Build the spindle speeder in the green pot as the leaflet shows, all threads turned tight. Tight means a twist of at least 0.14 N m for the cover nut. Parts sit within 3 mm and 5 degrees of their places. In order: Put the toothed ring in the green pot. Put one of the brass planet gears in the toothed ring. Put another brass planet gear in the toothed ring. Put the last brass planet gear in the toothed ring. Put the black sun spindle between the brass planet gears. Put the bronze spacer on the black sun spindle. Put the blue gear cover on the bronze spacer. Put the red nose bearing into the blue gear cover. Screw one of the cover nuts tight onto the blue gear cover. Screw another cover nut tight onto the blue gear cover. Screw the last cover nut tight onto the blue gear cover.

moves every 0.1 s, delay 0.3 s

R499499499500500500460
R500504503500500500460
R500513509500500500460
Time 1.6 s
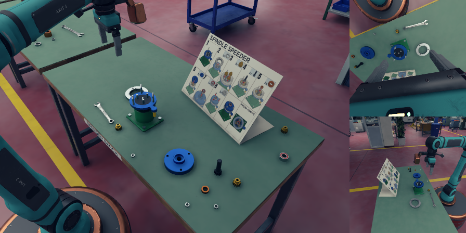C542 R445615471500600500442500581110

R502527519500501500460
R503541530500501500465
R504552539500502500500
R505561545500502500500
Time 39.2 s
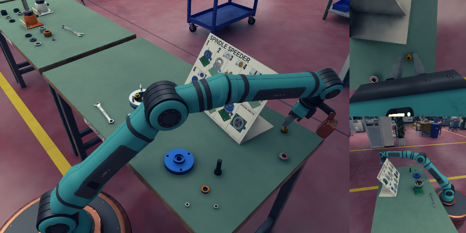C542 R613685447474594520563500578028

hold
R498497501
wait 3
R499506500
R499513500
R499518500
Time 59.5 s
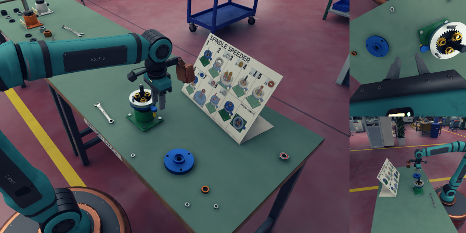C542 R491658433500600500443500582038

R544527433
R544527433
R544527433499499500500
R543528433
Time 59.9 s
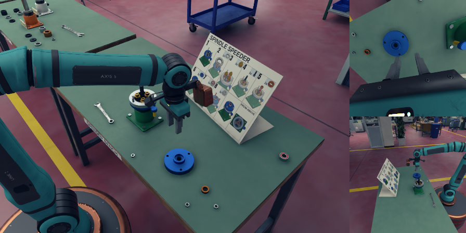C542 R505666412500600500443500582038

R542529434
R538531441
R532532451
R522531466499499499500
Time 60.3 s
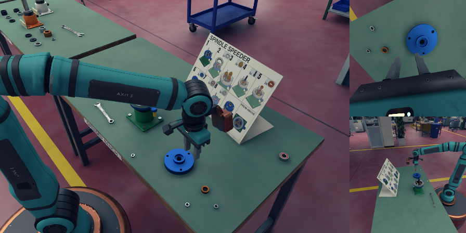C542 R521677388500600500442499582038

R512527480
R505519491
R501510497
R500504499500500500500
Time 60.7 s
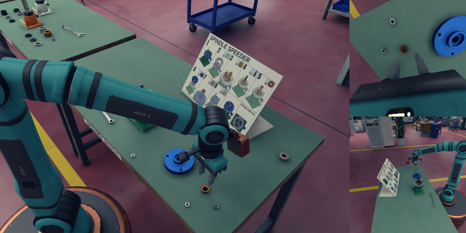C542 R528685378500600500442500581038

hold
hold
hold
hold
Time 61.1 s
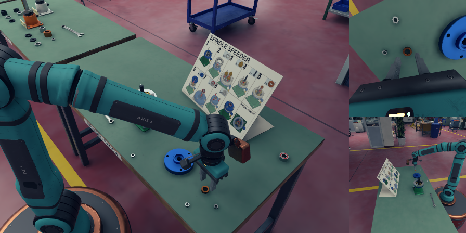C542 R529688377500600500442500581038

hold
R499498501
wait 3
R498503500
R498509500
R498514500
R498517500
R498515500
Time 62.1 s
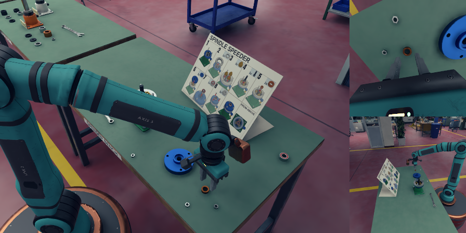C542 R529689377500600500442500581038

R498512500
hold
hold
hold
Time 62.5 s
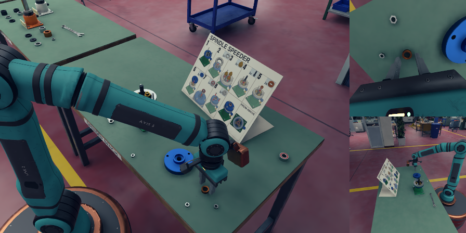C542 R529694377500600500442500581038

hold
R499499501500500500483
hold
hold
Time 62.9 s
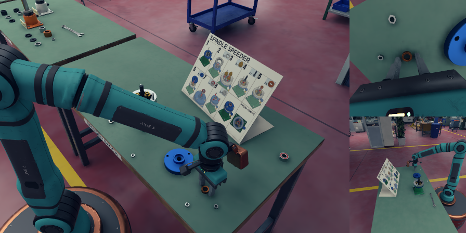C542 R529696377500600500442500581038

R499499500
R499497500
R499489501
R497478504
R489467516
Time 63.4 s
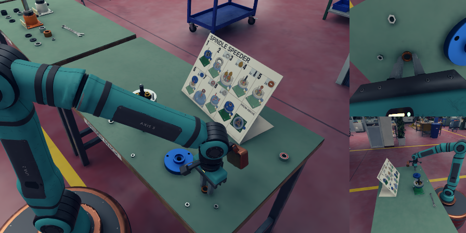C542 R529696377500600500442500581025

R479459530500499499500
R469458546
R463460556500498500500
R459464561500498500500
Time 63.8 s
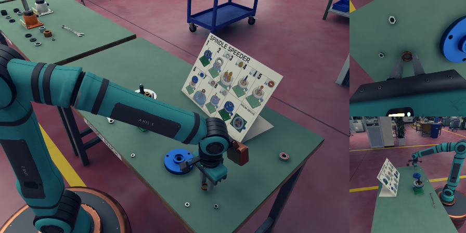C542 R527689379500600500442500581025

R458466563501497500500
R457467564
R457467565501497501500
R456467565
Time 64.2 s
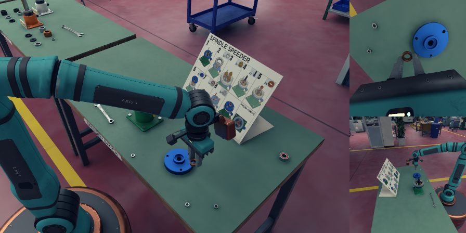C542 R514675400501600499440501580025

R457467565501497501500
R457467565
R457466565501497500500
R457467565
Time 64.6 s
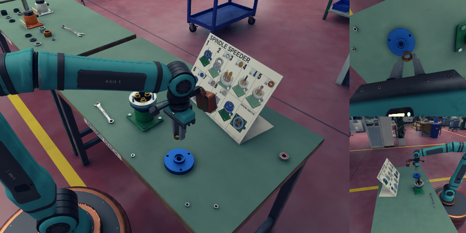C542 R502666418501600499438501578025

R457467565501497500500
R457468565
R458470564501498501500
R461478558
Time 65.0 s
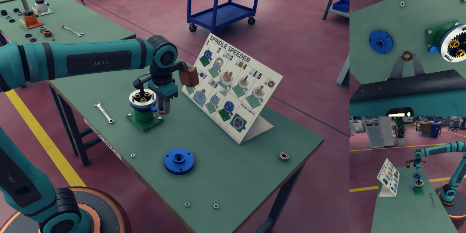C542 R488655439501600499435501576025

R467487551
R476500536
R486508522
R493510509
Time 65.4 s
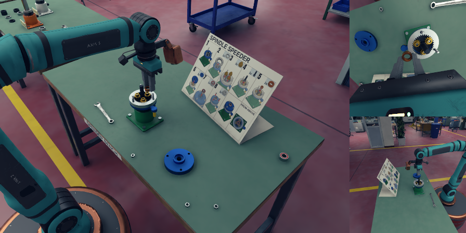C542 R475647459501600500434501575025

hold
hold
R499500500
hold
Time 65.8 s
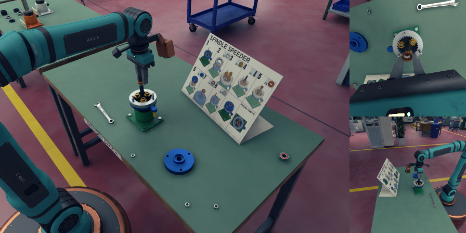C542 R470649466500600500434500575025

hold
hold
hold
R500499499
R500499498
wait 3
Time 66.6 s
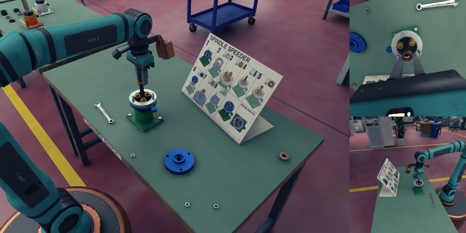C542 R470649466500600500434500575025

R499501499
R499502499
R499505500
R499507500
R500510500
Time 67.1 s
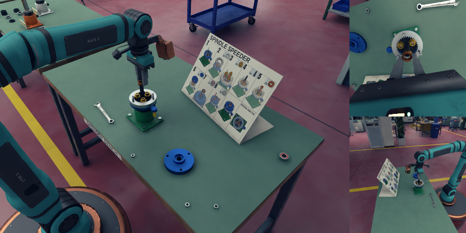C542 R470650466500600500434500575025

R500513499
R499517499
R499519499
R499520499
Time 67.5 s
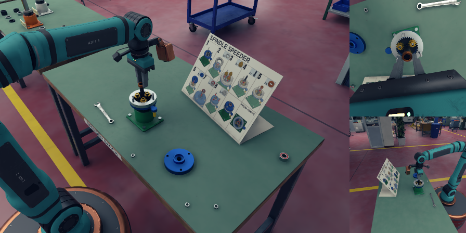C542 R470654466500600500434500575025

R500520499
R499518499
R499515499
R499512499
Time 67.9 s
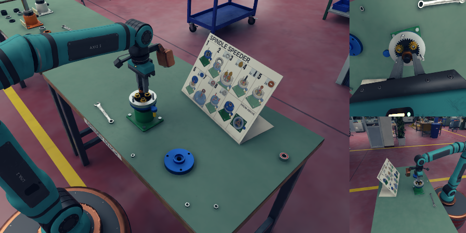C542 R470660466500600500434500575025

R500509499
R500505500
hold
hold
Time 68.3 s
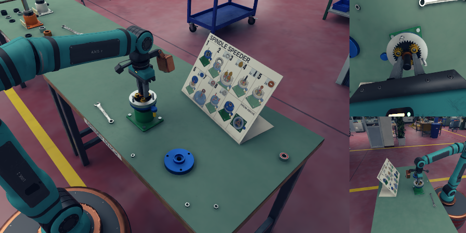C542 R470664466500600500434500575025

R499500499
hold
hold
R499500499500499500528
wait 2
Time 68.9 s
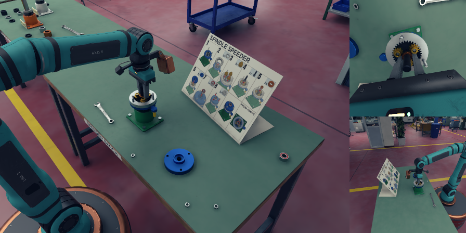C542 R470665466500600500434500575029

hold
R499493499
R499482499
R500466499
R501448498
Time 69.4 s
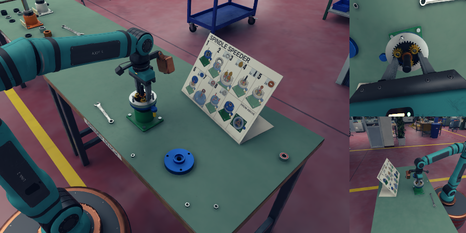C542 R470665466500600500433500574053

R508446486
R519460465
R530485446
R536509435
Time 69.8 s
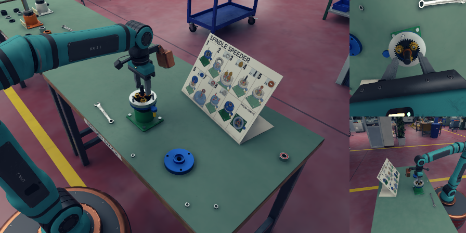C542 R471654466500600500433500574053

R538526432499499500500
R538536432
R538539432
R538540432
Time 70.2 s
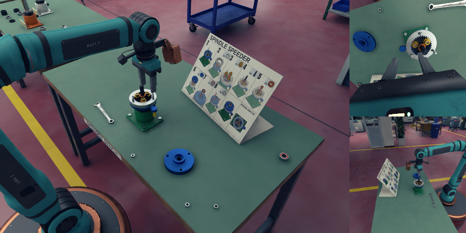C542 R482651447500600501433499574053

R537541433
R537543434499499499500
R534543439
R528543448
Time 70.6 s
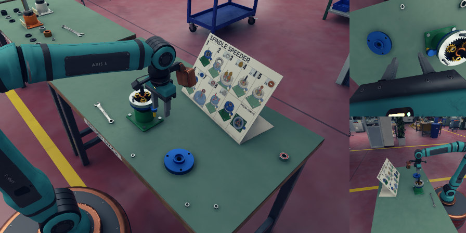C542 R493662428499600500432499574053

R520539462
R512534477
R506524488
R501514495
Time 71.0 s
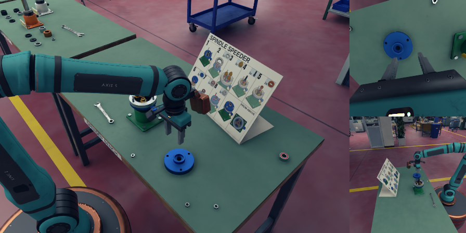C542 R504676410500600500432500573053

hold
hold
hold
hold
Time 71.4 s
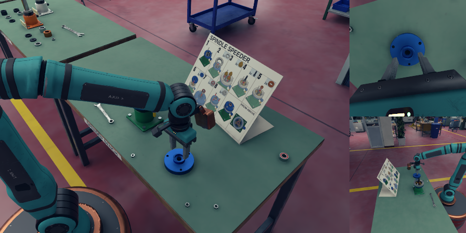C542 R506683405500600500432500573053

R499504500
R499509500
R499515499
R499517499
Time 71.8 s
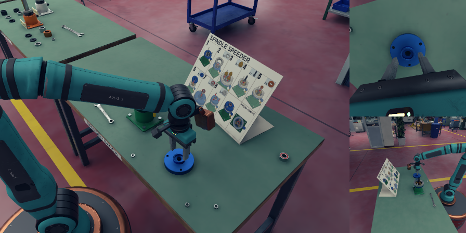C542 R506684405500600500432500573053

R499515499501500500500
R499512500
R499507500
hold
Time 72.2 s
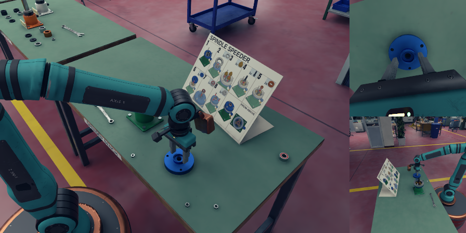C542 R506690405500600500432500573053

hold
hold
R499499500500500500460
R499499500500500500460
